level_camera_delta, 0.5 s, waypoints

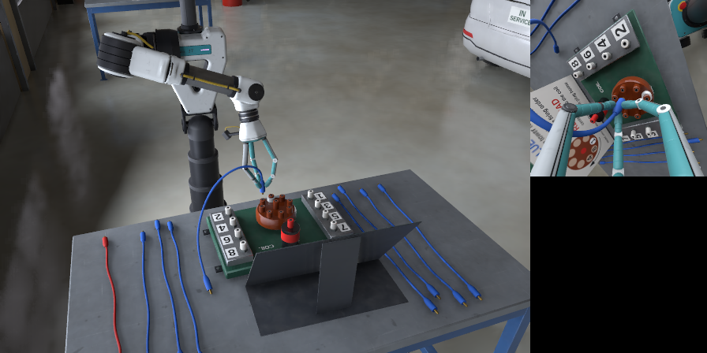R -14 749 1125, 17 95 -27, 65 10 75, 11, tips 0 -12 198, 10 7 198, -10 5 199. Base. Camera 935, 0 54 84, 100 1 0

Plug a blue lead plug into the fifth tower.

R556518469491500494508t500520492i474484487m528484486 B500500500
